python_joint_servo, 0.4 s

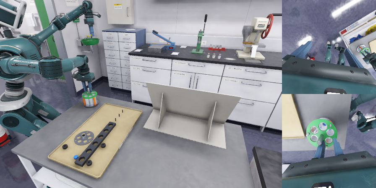R joints 95 49 -103 116 -91 80 11, 403 -187 103, 0 0 -100, -83 56 0, 27. L joints 119 30 -90 60 -75 115 -147, 531 233 405, 0 0 -100, 0 -100 0, 110. Torso joints 372. Base. Camera 388 -1202 592, 33 81 -49, 92 -38 -2
right.servo_j([1.666, 0.853, -1.804, 2.022, -1.584, 1.402, 0.185])
right.gripper.move(0.027)
left.servo_j([2.075, 0.520, -1.569, 1.042, -1.303, 2.004, -2.558])
left.gripper.move(0.110)
torso.move(0.372)
base.move(0.000, 0.000, 0.000)

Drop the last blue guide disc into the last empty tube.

right.servo_j([1.786, 0.961, -1.737, 2.065, -1.460, 1.520, 0.020])
left.servo_j([2.074, 0.520, -1.569, 1.048, -1.302, 2.002, -2.553])
torso.move(0.373)
